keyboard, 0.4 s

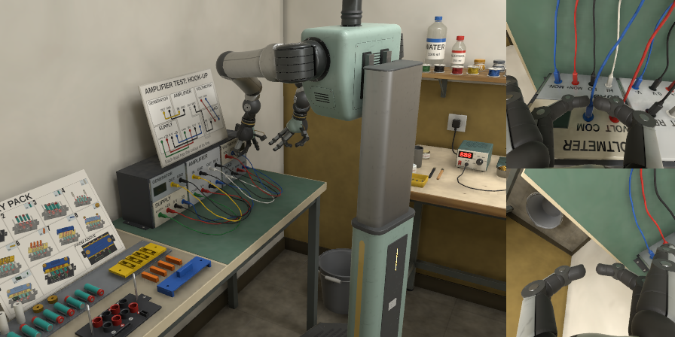R 162 672 2007, -15 97 20, -94 -8 -33, 14, tips 0 -16 129, 23 98 133, 0 15 131, -23 103 129. L -70 684 1946, -22 97 11, -51 -2 -86, 4, tips 0 13 129, 23 -102 130, 0 -9 131, -23 -102 130. Base. Camera 815, -1 36 93, 100 3 0

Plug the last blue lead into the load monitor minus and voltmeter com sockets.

L> a7 r1 w5 x4 thumb 0 -4 0 middle 0 5 0
